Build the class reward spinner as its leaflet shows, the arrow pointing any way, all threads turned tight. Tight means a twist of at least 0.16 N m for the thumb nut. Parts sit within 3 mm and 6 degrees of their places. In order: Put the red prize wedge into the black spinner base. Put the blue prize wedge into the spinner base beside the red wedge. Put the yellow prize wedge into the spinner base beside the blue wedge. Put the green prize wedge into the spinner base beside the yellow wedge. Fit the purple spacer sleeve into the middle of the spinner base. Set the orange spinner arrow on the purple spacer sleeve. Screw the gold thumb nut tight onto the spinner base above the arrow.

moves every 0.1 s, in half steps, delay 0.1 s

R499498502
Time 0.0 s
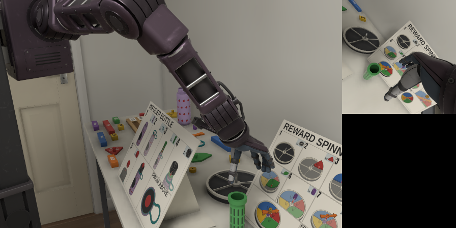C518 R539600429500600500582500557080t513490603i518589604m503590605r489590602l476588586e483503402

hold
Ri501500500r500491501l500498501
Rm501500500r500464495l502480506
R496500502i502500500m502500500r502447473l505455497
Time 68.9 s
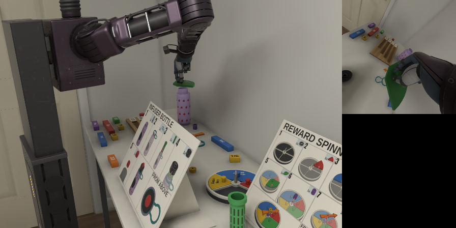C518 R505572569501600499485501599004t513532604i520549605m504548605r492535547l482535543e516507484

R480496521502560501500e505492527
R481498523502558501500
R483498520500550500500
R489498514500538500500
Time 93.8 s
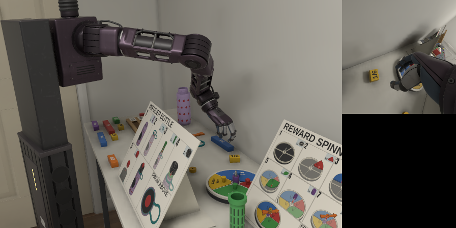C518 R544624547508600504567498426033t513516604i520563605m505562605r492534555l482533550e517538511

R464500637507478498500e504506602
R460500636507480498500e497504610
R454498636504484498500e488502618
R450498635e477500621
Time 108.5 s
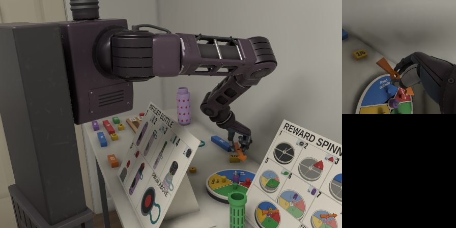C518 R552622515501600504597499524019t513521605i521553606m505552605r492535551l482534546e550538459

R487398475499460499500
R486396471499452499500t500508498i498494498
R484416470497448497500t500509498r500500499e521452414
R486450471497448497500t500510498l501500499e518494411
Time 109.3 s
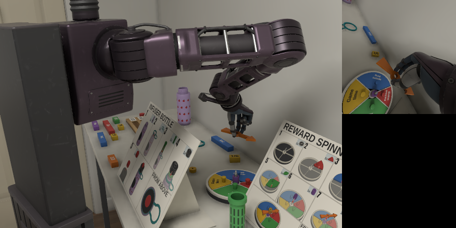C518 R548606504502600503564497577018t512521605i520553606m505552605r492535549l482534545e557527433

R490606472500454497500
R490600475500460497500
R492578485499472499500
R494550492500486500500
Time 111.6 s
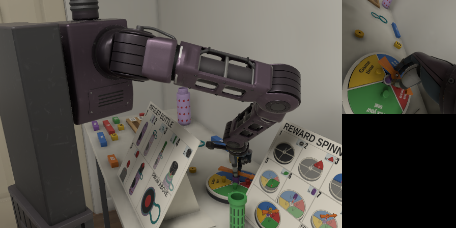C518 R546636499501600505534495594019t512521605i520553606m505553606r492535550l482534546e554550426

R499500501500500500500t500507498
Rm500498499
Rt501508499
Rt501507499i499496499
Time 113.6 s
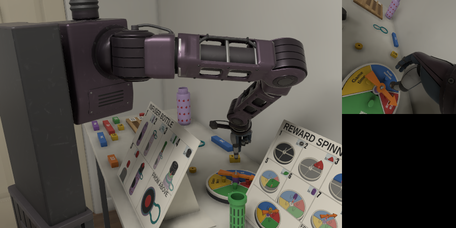C518 R548620506499600504519496598036t512515604i520563605m505563605r492533555l482533549e557534432

R470494621499440499500e449452664
R443506597499438499500e446490629
R411534560497436497500
R387562533497438497500
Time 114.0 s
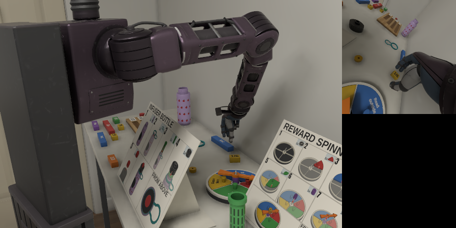C518 R543617530499600502479498598036t512515604i520563605m505564605r492533555l482532550e549524463

R373588510499442499500
R372598493499450499500
R402584487500466500500
R441556490500482500500
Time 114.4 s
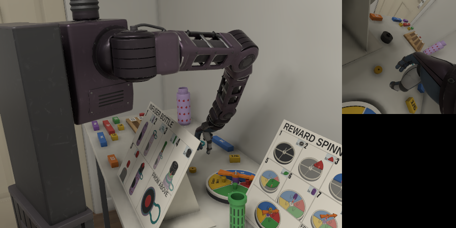C518 R520633533500600500442500582036t512515604i520563605m505564605r492533555l482532550e540537474

R478528494500492500500
R493512496
hold
hold
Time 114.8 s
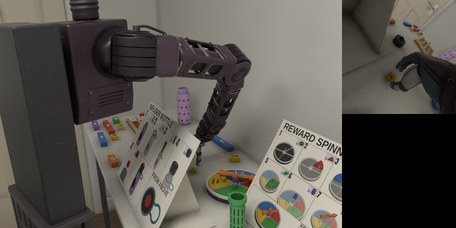C518 R513641531500600500435500576036t512515604i520563605m505564605r492533555l482532550e537544476

hold
R499518501501502499500
R497536503
R496542502
R497532500
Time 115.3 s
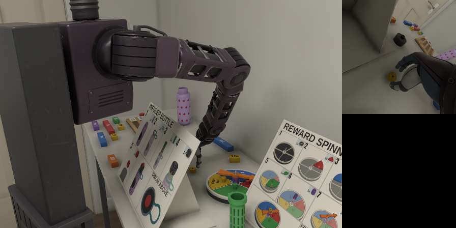C518 R513644531500600500436500577036t512515604i520563605m505564605r492533555l482532550e537547476

R497518500
R497508500
hold
Rt500505500i500495500m500495500
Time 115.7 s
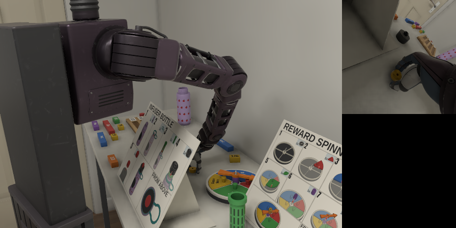C518 R513648532500600500436500577036t512515604i520563605m505564605r492533555l482532550e535552476

hold
Ri500494500m500495500
Rt500504500i500494500m500495500
Ri500494500m500495500
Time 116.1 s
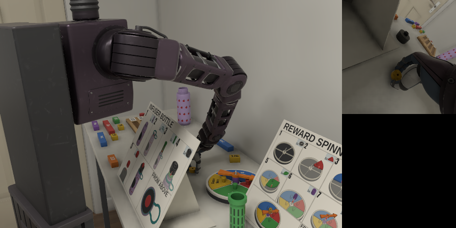C518 R513649532500600500436500577027t513519604i520558606m505559605r492533555l482532550e535552476

Rt500504500i500494500m500495500
Rt500499500i500500499m500497500
Rt501505499i499497499m500499499
Rt501509498i499496498m500498498r500500498l501500498
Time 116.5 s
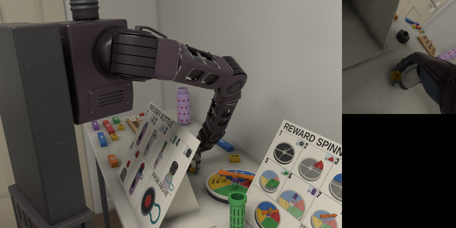C518 R513648532500600500436500577022t512519605i520554606m505555606r492533555l482532550e535552476

R499492501i499496499m500498499
R499484501m500497499r500500497
R500470500i500495499l501500498
R499464499r500500498
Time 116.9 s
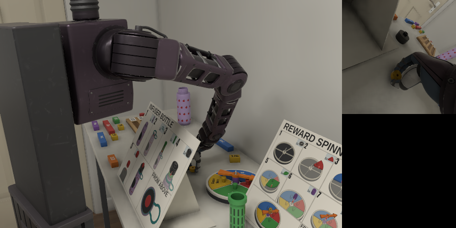C518 R513647532500600500436500577021t513521604i520555605m505555605r492533553l482532548e535551476

R497472500r500500498l500500498
R497486500
hold
hold
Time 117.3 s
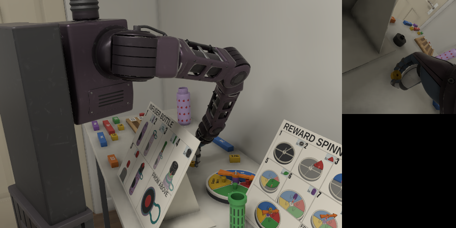C518 R513642532500600500436500577021t512521604i521554605m505555605r492533551l482533546e537546476

Rr500501499l500501499
hold
hold
R496500499
Rr499501499l500501499
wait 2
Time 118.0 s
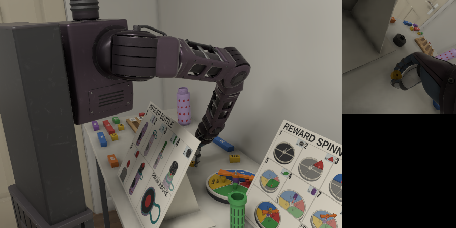C518 R512642532500600500436500577021t512521604i521554605m505555605r492534550l482534545e537546476

R503486500500502500500
R510472498500506500500
R531446496500516500500
R553430489500528500500
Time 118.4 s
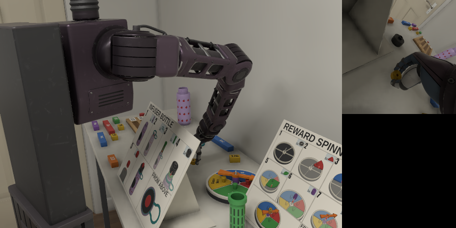C518 R514639531500600500438500579021t512521604i521554605m505555605r491535549l482534544e538544476

R574430480500542500500
R583448470500552500500
R583470459500558500500
R572488449500558500500
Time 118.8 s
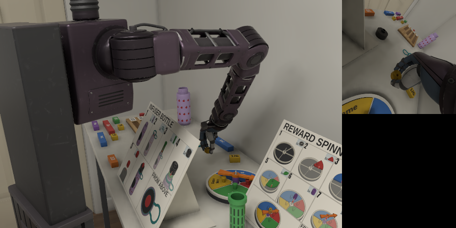C518 R529627527500600500464500593021t512521604i521554605m505555605r491535549l482534544e546532467

R563498439499556499500
R553500429499556499500e531508415
R542500420500556500500e529520399
R532500413500556500500e522538386
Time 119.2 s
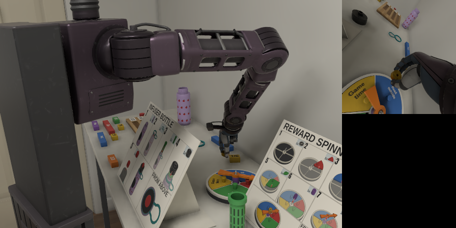C518 R542626515500600500502500600021t512521604i521554605m505555605r491535549l482534544e553532451

R521510417499548501500e512550387
R513514431500538500500e502548408
R506518457500522500500e497536446
R499516480499510499500
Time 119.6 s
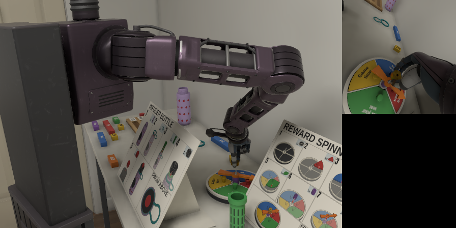C518 R546629500500600500532500595021t512521604i521554605m505555605r491535549l482534544e556540431

R497510495
hold
R499500501
hold
hold
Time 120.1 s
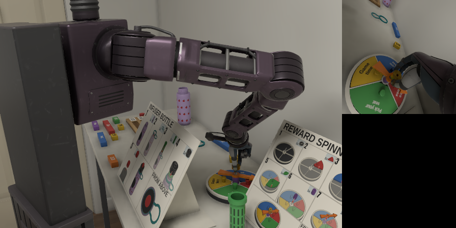C518 R546630498500600499534501594021t512521604i521554605m505555605r491535549l482534544e556543428

hold
R497502503
R497504503
R499508501
R497508500
R497510500
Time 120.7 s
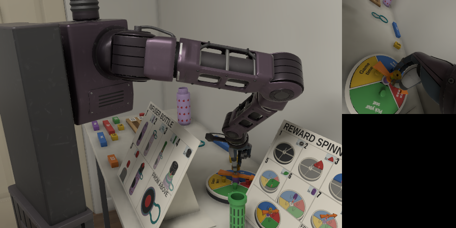C518 R546631499500600499534501594021t512521604i521554605m505555605r491535549l482534544e556544428

R497510500t502508499i498495499
hold
hold
hold
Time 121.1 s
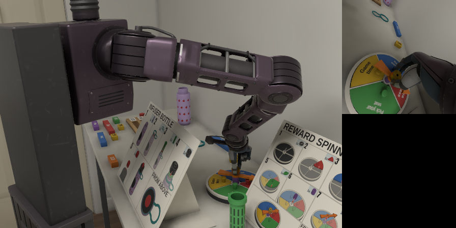C518 R546633499500600499534501594021t513521605i520554606m505554605r491535549l482534544e555545429

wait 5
R499500501t501505499i500496499m500498500
Rt500502500i500499500m500499500
Rt500499500i500501500m500501500
Rt500497500i499503500m500503500
Rt500496500i500505500m500505500
Ri500504500
Rt500499500i500504500m500503500r500500502l500499502
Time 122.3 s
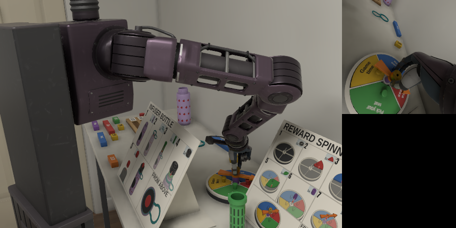C518 R546633499500600499534501594029t512517605i520559606m505558605r491535549l482534544e555545429

R497498500t500501500i500502500r500500503l500499503
R493498499r500500503
R473498497r500500503l500500502
R460498494503500500500
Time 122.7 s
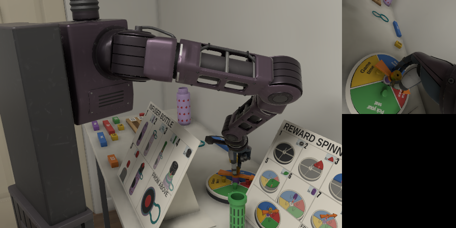C518 R545633498500600499534501594031t512517605i520561606m505560605r491535552l482533547e555545429

R502498480i500499500r500500502l500500501
R557500473l501500501
R570500493m500496499
R542500525i499497499m500496499r500499501
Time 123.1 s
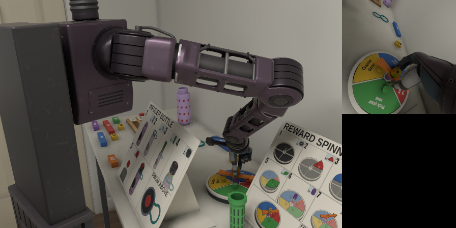C518 R548633496500600501534499594033t512518605i521564606m505562606r491535554l482534548e555546425

R474498547l500500501e500502548
R426498544
R423498508
R455498476t508507500l500499501
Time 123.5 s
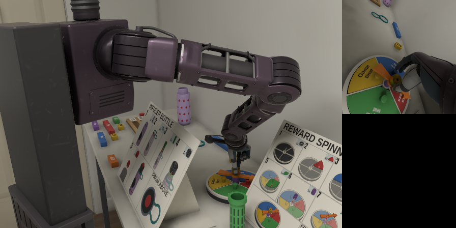C518 R546633501500600500534500594036t506512605i520560605m505560605r491534555l482533549e555546431

R523500453
R571500457t501501500
R577500492m499499500
R542502525m499496499
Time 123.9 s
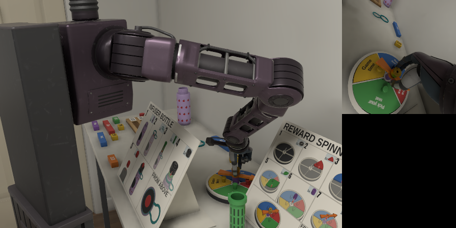C518 R548633495500600501534499594033t513518605i521565606m506562606r491534555l482533550e555546425

R474498550m500499500e498506550
R423498544e495516544
R421498507
R455498476t508507500
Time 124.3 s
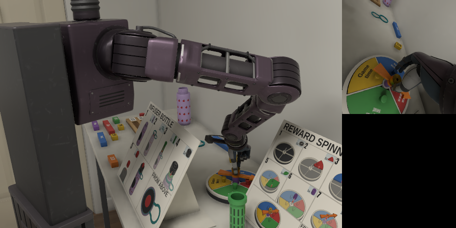C518 R543633502500600500534500594035t508512605i520561605m505560605r491534555l482533550e555546431

R524500455
R573500458t500501500
R576500490
R541500523
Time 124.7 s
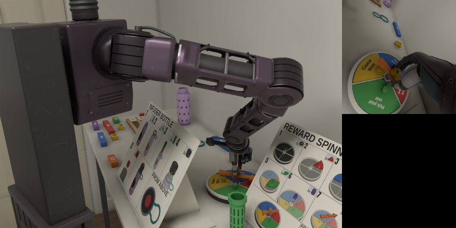C518 R549633495500600501534499594032t513518605i520564606m506562606r491534555l482533550e555546425

R473498548e498506550
R424498545e495514547
R423500508
R453498474t508507500
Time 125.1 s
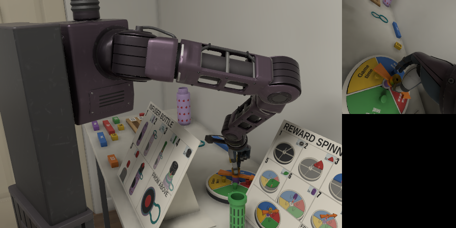C518 R543633502500600500534500594036t508512605i520561605m506560606r491534555l482533550e555546431

R523500453
R573500458
R577500492
R542500525m499496499
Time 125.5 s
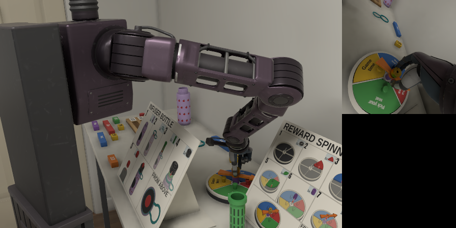C518 R549633495500600501534499594032t513518605i520564606m506562606r491534555l482533550e555546425

R473500548e498506550
R423498544e495516544
R421498507t501500500
R452498476t509507500
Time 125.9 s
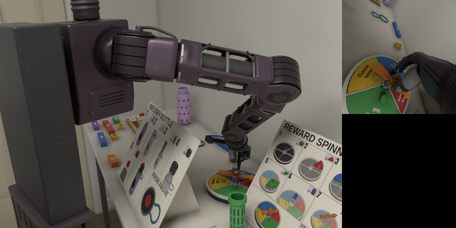C518 R543633502500600500534500594035t508512605i520561605m505560605r491534555l482533550e555546431

R524500455
R573500458t500501500
R577500492
R541502523
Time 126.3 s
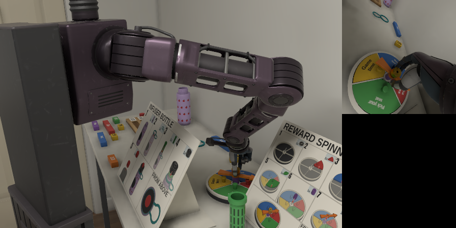C518 R548633495500600501534499594032t513518604i520564606m505562606r491534555l482533550e555546425

R473500548e498504550
R423498544
R423498508
R453498477t509507500
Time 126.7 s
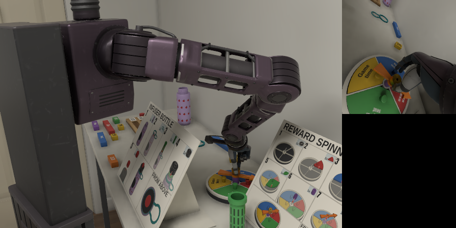C518 R543634502500600500534500594035t508512605i520561605m505560605r491534555l482533550e555546431

R523500453t503504500
R569500457t501501500
R552500487m500499500
R502500515e501498520
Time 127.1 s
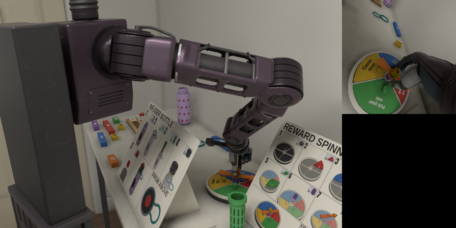C518 R548633495500600501534499594032t513518605i521565606m505562606r491534555l482533550e555546425

R474498525i500496500e500502530
hold
hold
R499500499
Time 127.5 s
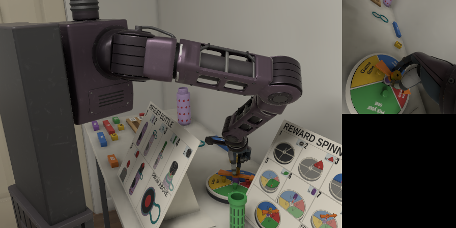C518 R546633499500600500534500594029t513518605i520560606m505561606r491534555l482533550e555545428

hold
R484500499
R460498499
R477498490
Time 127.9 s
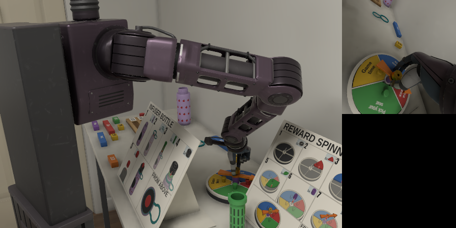C518 R544634498500600501534500594029t513518605i520560606m505561606r491534555l482533550e555546428

R534500474
R571500481
R563500508m499494498
R509500538m499498499e502492540
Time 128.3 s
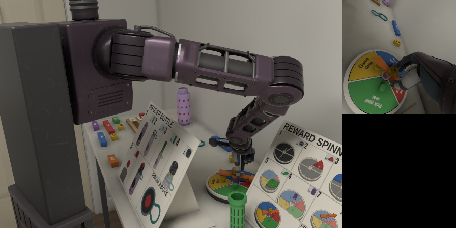C518 R550634496500600501534499594031t513518605i521562606m506561606r491534555l482533550e555545425

R443498551e496514553
R418498528e494520527
R430498491e495520490
R488498462t505507500e501502460
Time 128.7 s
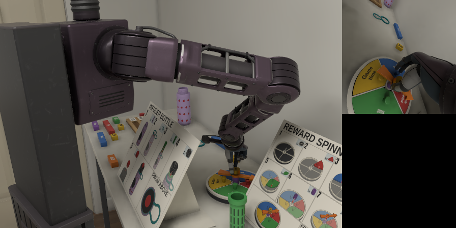C518 R542633502500600500534500594033t511515605i520560606m505560605r491534555l482533550e555546432

R553500450t501502500e504482450
R578500473
R564502509
R509500538
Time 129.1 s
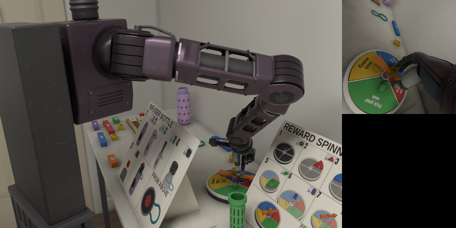C518 R550634496500600501534499594031t513518605i521562606m505561605r491534555l482533550e556545425

R443498548
R418498526
R430498491e497516495
R490498464t506506499
